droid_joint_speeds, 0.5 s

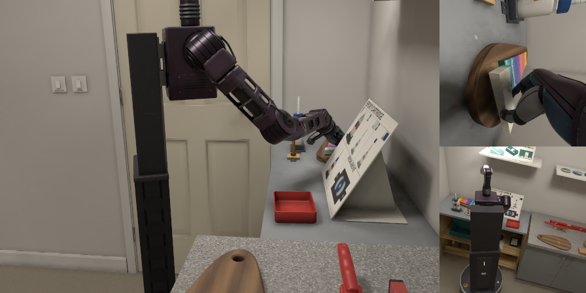R joints 38 9 -50 70 -157 38 135, 615 39 910, 66 -17 -73, 25 97 -1, 17, tips 13 18 104, 12 58 106, 6 37 53, -8 35 48, -18 35 43. Torso joints 788. Base. Camera -127 -1336 1330, 18 95 -26, 98 -20 -3

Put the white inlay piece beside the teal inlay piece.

[-0.02, -0.03, 0.00, -0.14, 0.01, -0.12, -0.05, 0.96, -0.001, -0.022, 0.005, -0.003, 0.021, 0.007, 0.000, 0.000, 0.000, 0.000, 0.000, 0.000, 0.000, 0.000, 0.000, 0.000, 0.000, 0.000, 0.000]
